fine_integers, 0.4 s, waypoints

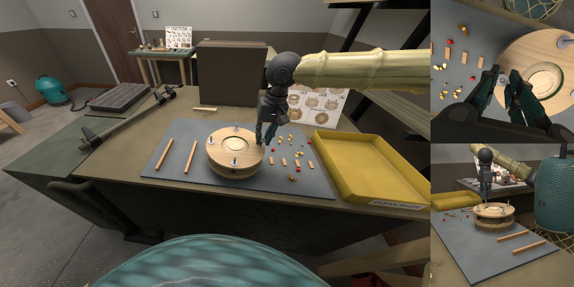R 557 -112 165, 1 1 -100, 1 100 1, 21. Camera 132 11 517, 72 10 -69, 13 -99 0
55726,-11159,16467,90,31345,89,2082

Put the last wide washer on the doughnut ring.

55700,-11178,16252,43,31317,83,1706
